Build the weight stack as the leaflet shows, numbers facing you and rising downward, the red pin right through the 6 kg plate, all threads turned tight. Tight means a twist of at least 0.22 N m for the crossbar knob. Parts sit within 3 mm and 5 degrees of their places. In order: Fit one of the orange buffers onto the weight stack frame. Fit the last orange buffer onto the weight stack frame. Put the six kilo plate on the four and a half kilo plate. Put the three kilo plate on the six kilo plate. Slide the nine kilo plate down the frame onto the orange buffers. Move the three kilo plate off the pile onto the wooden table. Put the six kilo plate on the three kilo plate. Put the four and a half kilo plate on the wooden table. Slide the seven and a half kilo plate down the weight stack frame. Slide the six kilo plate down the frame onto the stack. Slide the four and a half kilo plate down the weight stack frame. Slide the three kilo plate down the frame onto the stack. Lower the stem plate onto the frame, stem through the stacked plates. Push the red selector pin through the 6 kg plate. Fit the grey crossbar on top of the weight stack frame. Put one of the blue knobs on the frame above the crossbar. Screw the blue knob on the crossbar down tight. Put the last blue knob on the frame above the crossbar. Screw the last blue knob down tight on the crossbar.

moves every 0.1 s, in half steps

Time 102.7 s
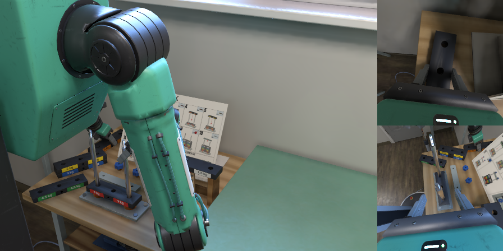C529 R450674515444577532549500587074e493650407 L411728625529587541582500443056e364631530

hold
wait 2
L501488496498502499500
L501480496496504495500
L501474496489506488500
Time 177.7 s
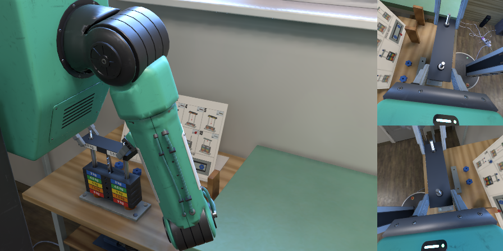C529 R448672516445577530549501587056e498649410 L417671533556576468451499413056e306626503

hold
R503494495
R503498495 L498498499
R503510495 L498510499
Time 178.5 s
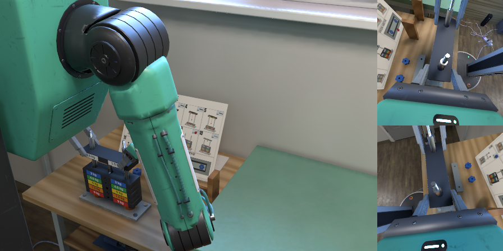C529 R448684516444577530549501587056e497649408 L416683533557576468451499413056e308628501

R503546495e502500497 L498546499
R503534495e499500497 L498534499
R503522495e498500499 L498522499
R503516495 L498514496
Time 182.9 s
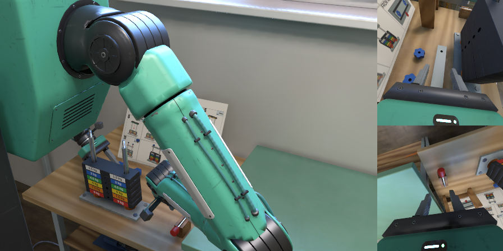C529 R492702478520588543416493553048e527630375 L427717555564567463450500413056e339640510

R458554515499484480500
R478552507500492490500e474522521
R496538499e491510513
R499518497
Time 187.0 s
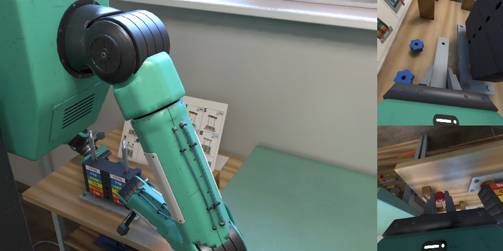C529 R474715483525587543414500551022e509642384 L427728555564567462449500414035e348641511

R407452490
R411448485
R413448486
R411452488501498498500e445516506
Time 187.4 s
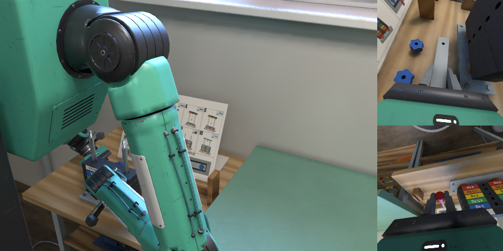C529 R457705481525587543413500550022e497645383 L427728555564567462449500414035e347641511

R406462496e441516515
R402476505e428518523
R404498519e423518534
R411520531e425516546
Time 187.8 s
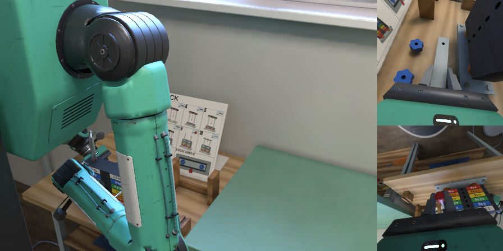C529 R434701483525586544413501549022e483649388 L427728555564567462449500414035e348641511

R417536543e431514555
R428546548
R441544544
R453534540
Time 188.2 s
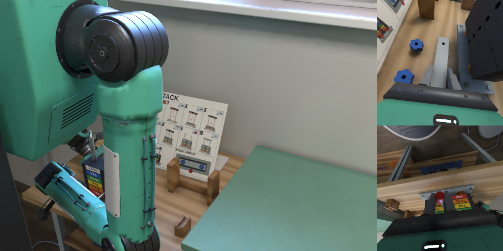C529 R419711493526586544413501549022e468651400 L427728555564567462449500414035e347641511

R478520536
R501508530502498501500
R508502517
hold
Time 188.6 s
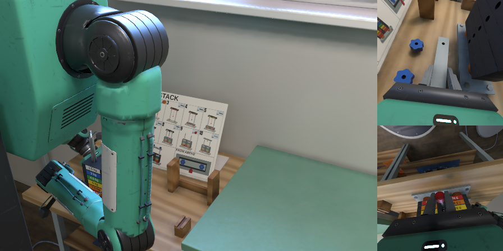C529 R418713499525586544413500549022e465651405 L427728555564567462449500414035e347641511

R502498497
hold
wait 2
R506496502
R512494508500502500500
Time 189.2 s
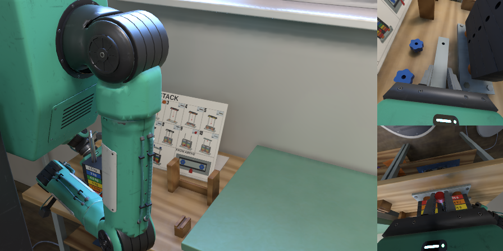C529 R419713499525586544413500549022e465651405 L427728555564567462449500414036e347641511

R512494511
R509496511e509500516
R508498513
R510498514
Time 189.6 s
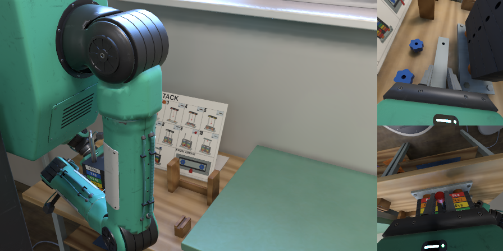C529 R421712502525586544413500549022e466651408 L427728555564567462449500414035e348641511

hold
hold
hold
hold
R509498511
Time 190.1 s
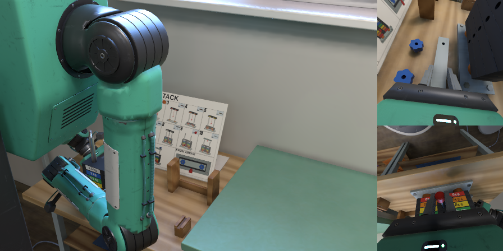C529 R421712503525586544413500549022e467651409 L427728555564566462449500414035e348641511

R516498526
R521498534
R522498535
R517498529
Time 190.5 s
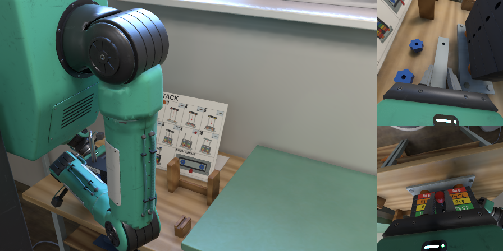C529 R425712509525586544413500549022e467651413 L427728555564566462449500414036e348641511

R514498522
R511498515
R508498513
R506498512
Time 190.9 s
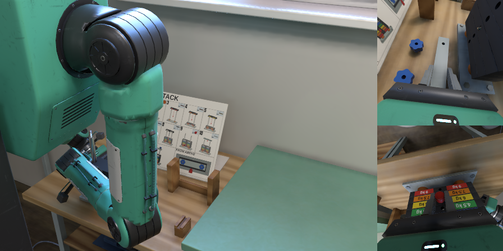C529 R427712514525586544413500549022e468651416 L427728555564566462449500414035e348641511

R508498510
hold
hold
hold
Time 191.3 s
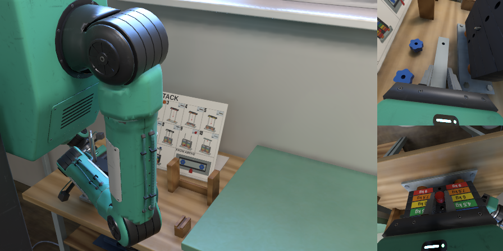C529 R428712515525587543413500549022e468651417 L427728555564566462449500414035e348641511

R502498501
R498498499503500499526
hold
hold
hold
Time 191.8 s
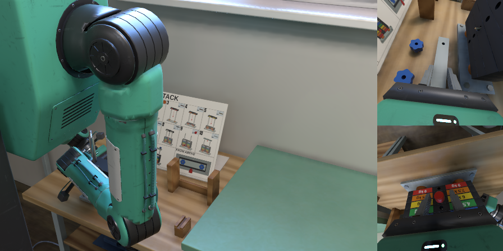C529 R428712515525586544413500550048e468651417 L427728555564566462449500414035e348641511

hold
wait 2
Re512500511
R499498497e536500529
Re555496547
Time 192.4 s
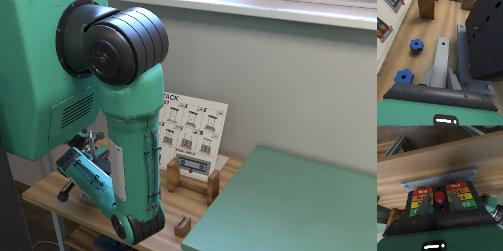C529 R427712515525586544413500550048e471651419 L427728555564567462449500414035e347641511

R501500498499498502500e561490559
R501500496e561486564
Re556482567
R501500496e550478568
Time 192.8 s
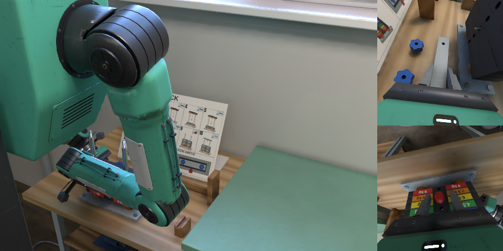C529 R427712515525586545413499549048e484649432 L427728555564567462449500414035e347641511

Re543474571
R501500496e538470572
R502500497498500499500e533466571
Re521474551
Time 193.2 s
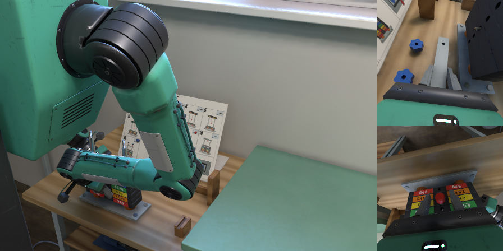C529 R428712515525586545413500549048e492642447 L427728555564566462449500414035e347641511

hold
hold
hold
hold
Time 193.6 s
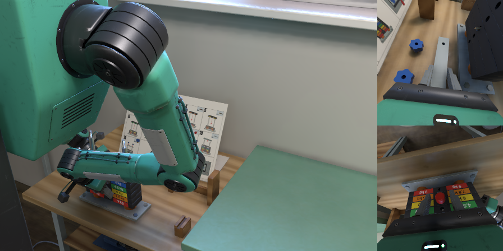C529 R428712515525586544413500549048e493641450 L427728555564566462449500414035e347641511

R492476480
R485450465501504503508
R490424472504512512500e520500489
R502408489505522521500e528498490
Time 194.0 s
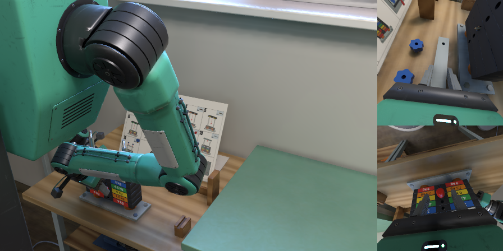C529 R425703511523587544415496552056e495641447 L427728555564566462449500414035e347641511

R511398502507526525500e527498489
R512400508507528525500e521498488
R513400509507528525500e516498491
R513400509509528526500e511500491
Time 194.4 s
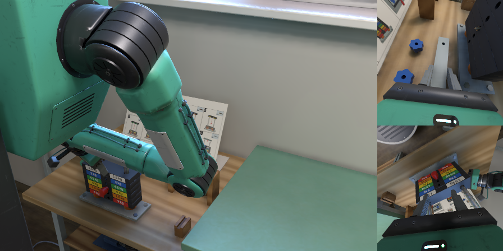C529 R427684512517588544427481566056e500641445 L427728555564566462449500414035e347641511

R513402509509528526500e506502492
R513402509506530526500e498502496
R515410510506530526500e495504497
R517422514506528526500e493504495
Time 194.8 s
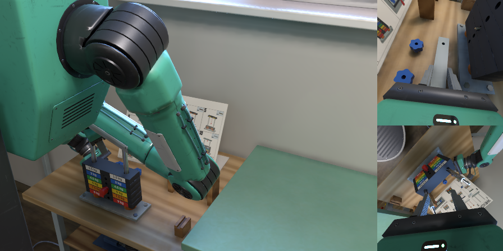C529 R430661515508588547451463579056e501642443 L427728555564566462449500414035e347641511

R520436516506528526500e493504493
R522448520505528525500e493504493
R524464521502528526500e492506490
R526474525502528526500
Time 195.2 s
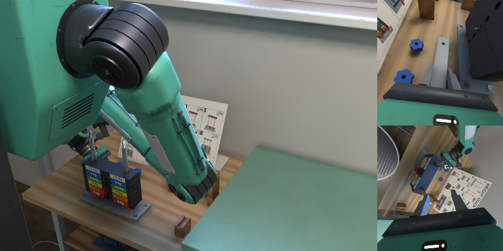C529 R434650519502588548474454585056e499643441 L427728555564566462449500414035e347641511

R528484526504528527500
R531492529502528528500
R533504530501528527500
R533510533499528526500e496506481
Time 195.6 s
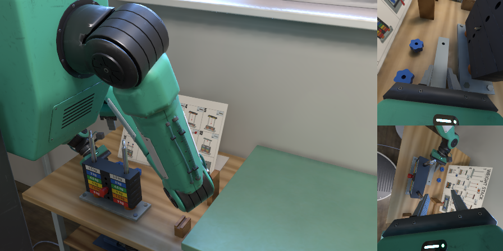C529 R441648526494587549506451587056e497645436 L427728555564566462449500414035e347641511

R533516533499526526500e498506482
R536520537501526527500e494508481
R534528535500526529500e488508482
R530532538498528528500e484508484
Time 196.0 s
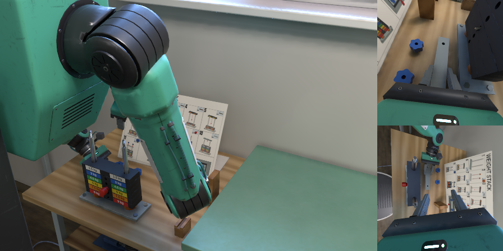C529 R448653534486585550532456584056e495647432 L427728555564566462449500414035e347641511

R527538538498528528500e481506489
R523544540498526528500
R519552542498526528500
R514562546498526528500
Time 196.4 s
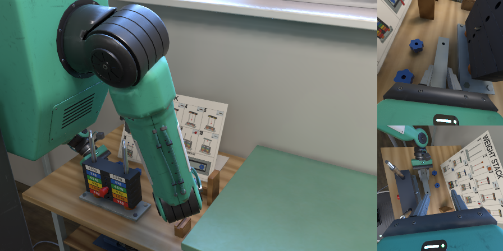C529 R453662542479583552554466577056e490648430 L427728555564566462449500414035e347641511

R505576549496526527500
R495588550495524525500e461502517
R487594547497522522500e465498522
R483596546496518519500e465494529
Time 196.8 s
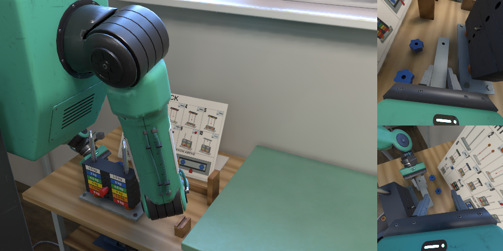C529 R453680553473580553573481566056e482648433 L427728555564566462449500414035e347641511

R478598543496516519500e464492538
R478596543496516519500e466488547
R481596538496516517500e469484552
R485588533495512514500e487480554
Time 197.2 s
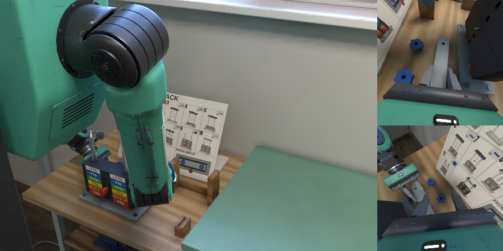C529 R448704564468577554583496555056e475646442 L427728555564566462449500414035e347641511

R490574518497508508500e501484544
R497552505e511488530
R499528497
R502508497
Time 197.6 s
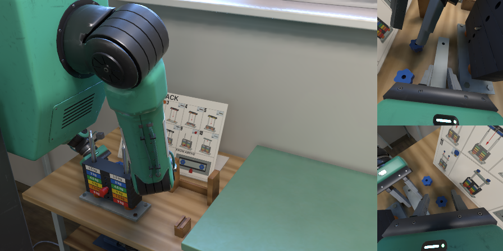C529 R447716566467577554586500552056e475644449 L427728555564566462449500414035e347641511

hold
hold
R502516494502498501500
R502534489
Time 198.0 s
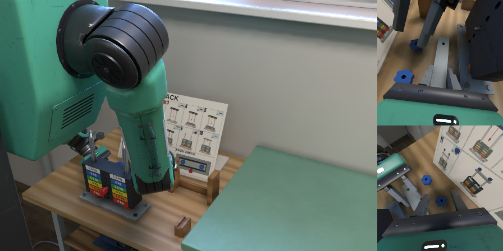C529 R447719566466577555585500553056e475644449 L427728555564566462449500414035e347641511

R501538491e512490518
R501532496e517486524
R503532495e509486526
R502528497e499490523
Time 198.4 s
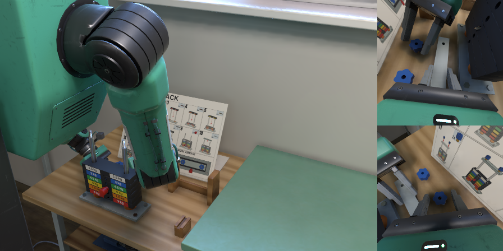C529 R447726565466577555585500553056e478642453 L427728555564566462449500414035e347641511

R499516497
hold
hold
R499496497500500500460
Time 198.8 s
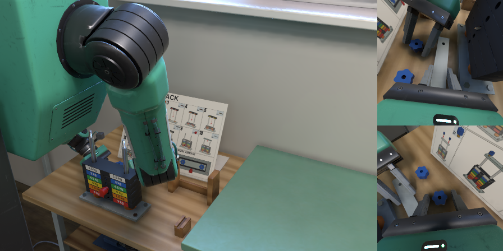C529 R447728565466577555585500553056e477641454 L427728555564566462449500414035e347641511

R499496497500500500460
R499496497502500501460
R501498498502500501465
hold
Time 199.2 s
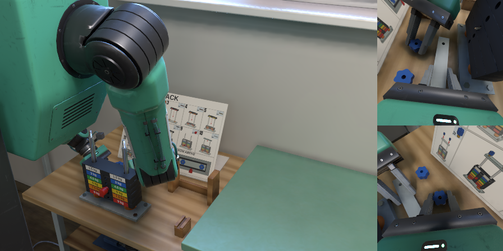C529 R447728565466576555585500553035e477641454 L427728555564566462449500414035e347641511

hold
hold
R501470496
R502440494
R512416482499496502500
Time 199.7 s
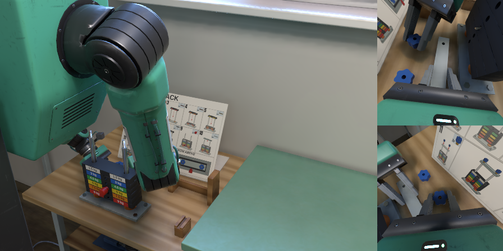C529 R447722565466576555585500553035e478643450 L427728555564566462449500414035e347641511

R523406470499494502500e542516449
R533406459500490500500e553514447
R539408454500488500500e557510452
R538410448499488502500e558504455
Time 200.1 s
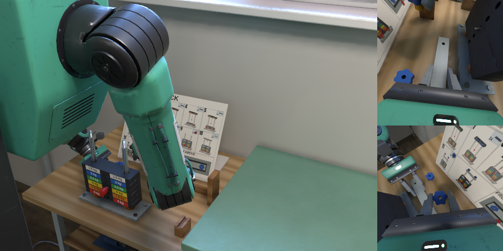C529 R453705559464577553582500557035e489646438 L427728555564566462449500414035e347641511

R535410449498488499500e555500458
R526410445498488499500e550498462
R518408442499488502500e547496464
R509406438499488502500e541496465
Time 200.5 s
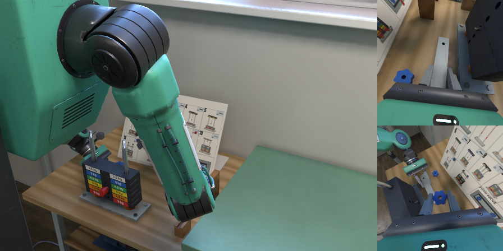C529 R460683547459577549577500564035e500646428 L427728555565566462449500414035e347641511

R500408437500488500500e536496469
R489410434500488500500e530494474
R482410434499488502500e525494478
R479412435499490502500e520496485
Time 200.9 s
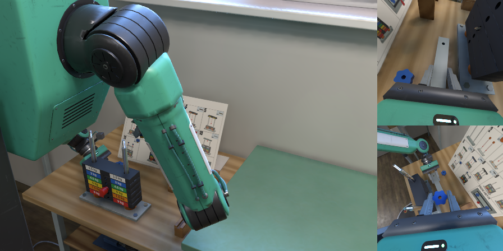C529 R459666535456577546572500569035e506645422 L427728555565566462449500414035e347641511

R475412434499490502500e517496490
R472414432499488502500e515494493
R467420431500486500500e511496498
R458434427500484500500e507498497
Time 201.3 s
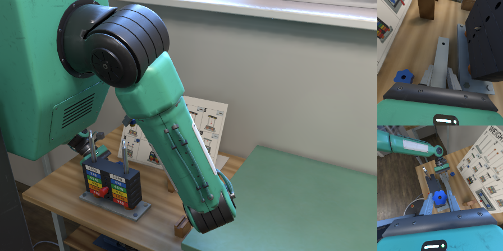C529 R453646519452577542566500575035e509645419 L427728555565566462449500414035e347641511

R445456428501480503500e500502493
R439504444501478503500
R440546464501478503500
R451556479501482503500
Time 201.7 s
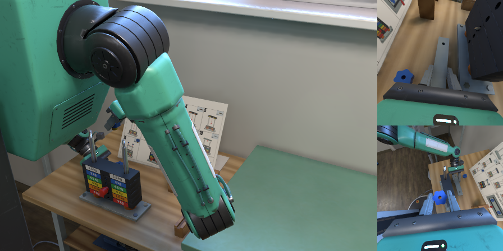C529 R441645508446577534554500584035e507646415 L427728555565566462449500414035e347641511

R467544487502488501500
R485522494
hold
hold
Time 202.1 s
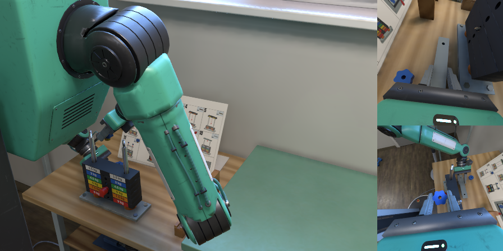C529 R436651506444576532549500587035e506647413 L427728555564566462449500414035e347641511

hold
L499468497
L499438497
L500412493
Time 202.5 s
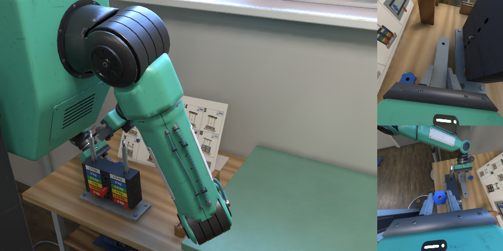C529 R436651507443576532549500587035e506647413 L427720555564567463449500414035e342640510

L502396487
L502388482
L502390480
L504390476
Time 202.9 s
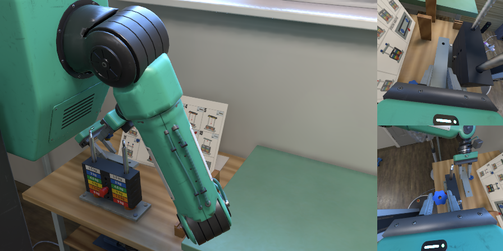C529 R436651506444576532549500587035e506647413 L427696552564567463450500414035e329637508

L506390477
L509390477
L511392474
L517394468
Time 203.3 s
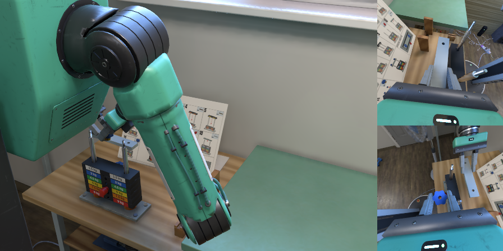C529 R436651507444576532549500587035e506647413 L429676547564567463450500414035e321633509

L520398463500498500500
L520402450
L511416437
L492444427
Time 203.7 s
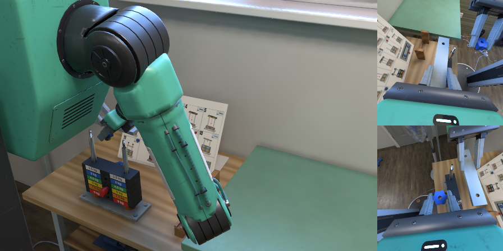C529 R436651507444576532549500587035e506647413 L432654535564567463450500413035e317630510

L477474428
L478504451499500497500
L488524475
R501500498 L497520491
